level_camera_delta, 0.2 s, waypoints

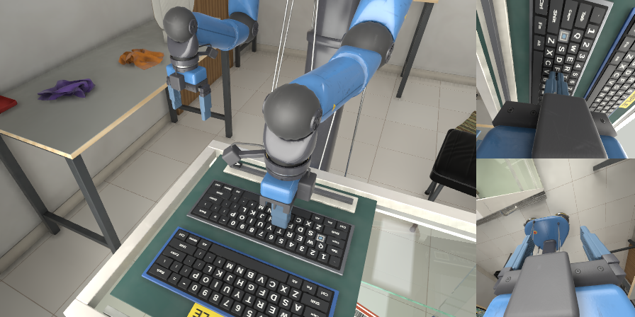R -138 468 748, -1 100 -1, -83 0 56, 94. L 67 459 364, 0 100 0, -43 0 -90, 4. Base. Camera 1485, -1 66 75, 100 2 0

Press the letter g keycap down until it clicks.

R500500500500500500500 L501507500500500500503 B500500500
